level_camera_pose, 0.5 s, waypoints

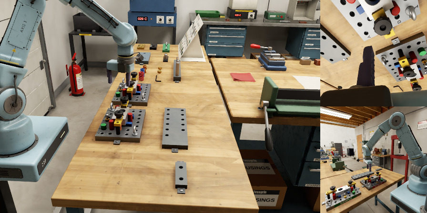R -130 437 1071, 0 100 0, -94 0 35, 72. Base. Camera 600, 1 45 89, 100 -2 0
R468609518500600500406500535072 B500500500

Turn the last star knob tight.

R468596518500600499400500490072
